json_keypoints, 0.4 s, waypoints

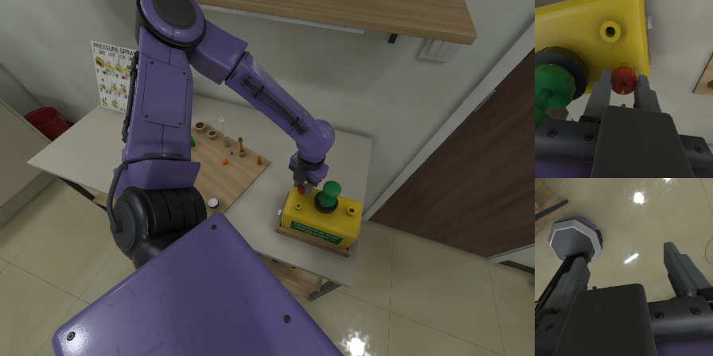R 416 -568 465, 0 0 -100, 0 -100 0, 94. L 415 242 179, 1 0 -100, -10 100 0, 31. Base. Head 48 56. Camera 97 54 746, 37 42 -83, 74 -67 0
{"right": {"points": [415.8, -567.8, 585.4, 415.8, -510.9, 465.4, 415.9, -624.9, 465.5]}, "left": {"points": [414.3, 241.7, 299.1, 412.5, 267.5, 179.2, 417.5, 216.8, 179.0]}, "base": [0.0, 0.0, 0.000], "head": [0.839, 0.977]}

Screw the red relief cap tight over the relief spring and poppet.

{"right": {"points": [416.2, -568.6, 584.9, 416.2, -511.7, 464.8, 416.3, -625.7, 464.9]}, "left": {"points": [414.3, 240.5, 298.1, 417.8, 263.4, 178.1, 412.4, 218.1, 178.0]}}
